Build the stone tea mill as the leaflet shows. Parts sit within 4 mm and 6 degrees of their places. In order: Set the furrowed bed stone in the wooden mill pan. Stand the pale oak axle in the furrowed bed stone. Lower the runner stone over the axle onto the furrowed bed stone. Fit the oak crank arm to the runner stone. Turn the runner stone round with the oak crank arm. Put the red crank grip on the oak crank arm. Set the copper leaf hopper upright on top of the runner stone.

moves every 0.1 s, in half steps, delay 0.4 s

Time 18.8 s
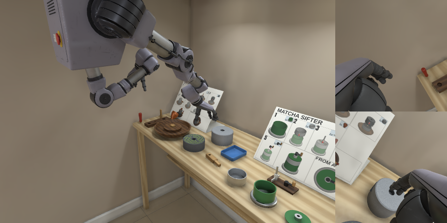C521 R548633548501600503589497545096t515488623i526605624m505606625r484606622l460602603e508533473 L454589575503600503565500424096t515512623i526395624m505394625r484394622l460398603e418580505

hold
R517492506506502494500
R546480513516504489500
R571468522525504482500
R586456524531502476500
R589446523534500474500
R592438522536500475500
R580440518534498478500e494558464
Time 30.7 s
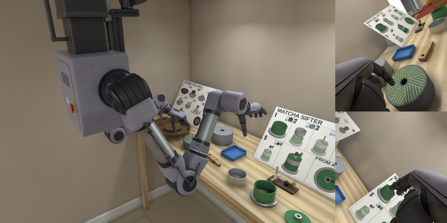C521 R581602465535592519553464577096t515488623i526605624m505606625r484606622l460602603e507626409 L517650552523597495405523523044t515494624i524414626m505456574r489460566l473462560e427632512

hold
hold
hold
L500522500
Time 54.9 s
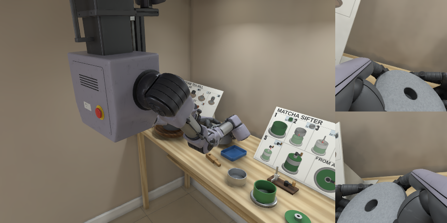C521 R582656552449558564578501562096t506476616i527613621m505606625r489541563l473538557e530613452 L573656562561558446434499425096t505521618i527387621m505393625r489459562l473462557e470613514

R502404550 L554402500
R505412554 L557410502
R507430555 L556428503
R504450551 L554448500
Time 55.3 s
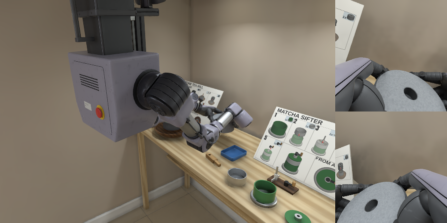C521 R584638555449558564579500562096t506476616i527613621m505606625r489541563l473538557e529611454 L575638564561558446434499424096t505521618i527387621m505393625r489459562l473462557e473611514

R493468543 L543466491
hold
hold
hold
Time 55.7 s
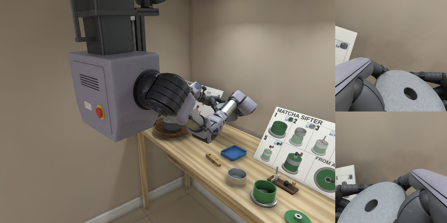C521 R590623560449558564579500562096t506476616i527613621m505607625r489541563l473538557e535603459 L581623569561558446434499425096t505521618i527387621m505393625r489459562l473462557e478603519

B500501500
B497505500
B493513500
B487523500
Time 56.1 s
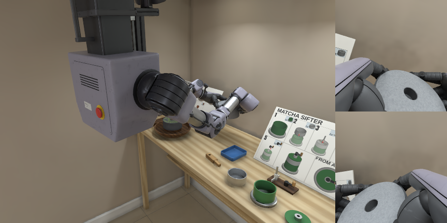C521 R592621562449558564579500562096t506476616i527613621m505606625r489541563l473538557e537600461 L583621571561558446434499425096t505521618i527387621m505393625r489459562l473462557e480600521

B482533500
B478541500
B474548500
L525482478 B471553500
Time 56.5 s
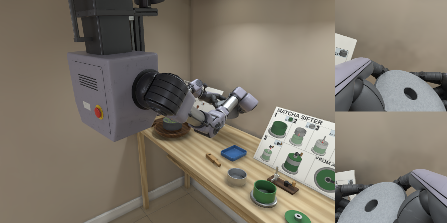C521 R590621562449558564579500562096t506476616i527613621m505606625r489541563l473538557e535600461 L581621571561557446434499425096t505521618i527387621m505393625r489459562l473462557e477599522

B469557500
B469559500
B468561500
B467561500
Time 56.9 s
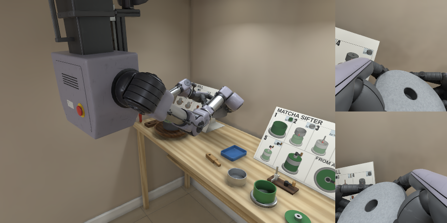C521 R572621568449558564579500562096t506476616i527613621m505606625r489541563l473538557e517600467 L563621577561558446434499425096t505521618i527387621m505393625r489459562l473462557e460600528

B468559500
B471554500
B475548500
B478541500
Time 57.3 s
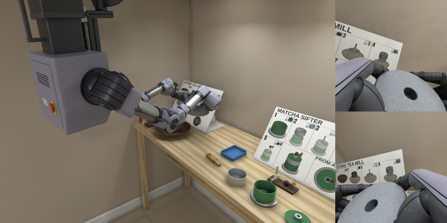C521 R545621577449558564579500562096t506476616i527613621m505607625r489541563l473538557e491600476 L537621586561558446434499425096t505521618i527387621m505393625r489459562l473462557e433599537

B482533500
B487524501
B492515500
hold
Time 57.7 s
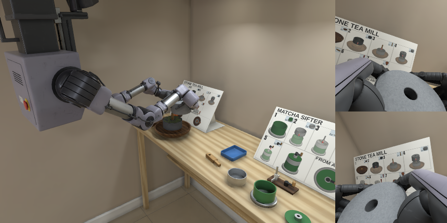C521 R519621585449557564579500562096t506476616i527613621m505606625r489541563l473538557e465600484 L511621595561558446434499425096t505521618i527387621m505393625r489459562l473462557e408600545

hold
R482484526 L533482473 B500500500
R482496526501494503500 L532492475502506501500
R482508526501494505500 L532504475502506504500
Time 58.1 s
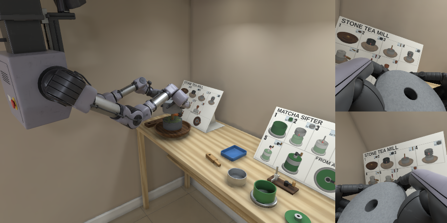C521 R507621589449557564579500562096t506476616i527613621m505606625r489541563l473538557e453600488 L498621599561558446434499425096t505521618i527387621m505393625r489459562l473462557e395599549

R483510525501496505500 L533508473
R481506524 L531504472
R477508526 L527506474
R476514528 L526512476
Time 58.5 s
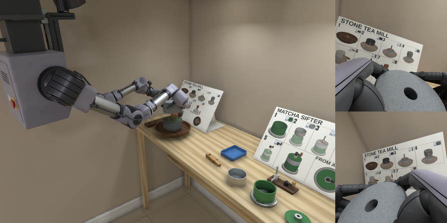C521 R508622589449557564578501562096t506476616i527613621m505607625r489541563l473538557e454599488 L499622598561558446434499425096t505521618i527387621m505393625r489459562l473462557e396599549

R476520528 L526520476
R476522528 L528520477
R476516528 L526516476
R479510527 L529510475
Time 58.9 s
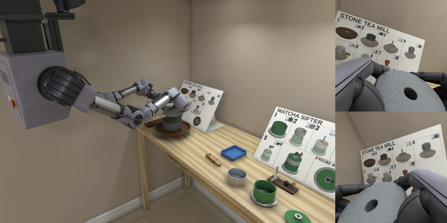C521 R508627589448556565579502562096t506476616i527613621m505607625r489541563l473538557e455599487 L500627598560559446434498425096t505521618i527387621m505393625r489459562l473462557e396598549

R479504527 L529504475
R476502528 L527502474
R477500526 L525500473
R476502525 L525502473
